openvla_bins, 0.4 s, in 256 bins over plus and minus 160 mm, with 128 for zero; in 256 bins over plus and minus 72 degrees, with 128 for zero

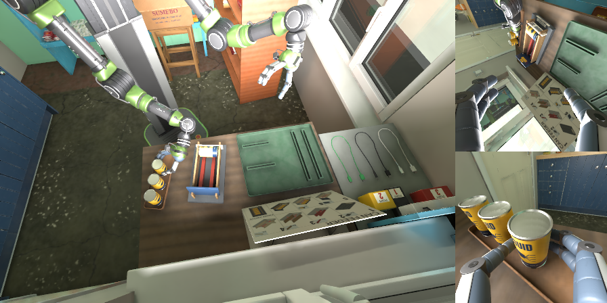R -314 75 961, -75 64 19, -54 -75 39, 46, tips 0 -30 145, 12 33 146, -12 33 146. L 173 -243 777, -51 83 24, 70 23 67, 109, tips 0 64 146, 12 -62 147, -12 -62 147. Base. Camera 1734, -4 -44 -90

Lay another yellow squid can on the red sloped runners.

136 108 86 134 136 129 64 128 128 128 128 127 129 128 127 128 128 128 128 128 128 128 221 128 128 128 128 128 128 128 128 128 128 128 128
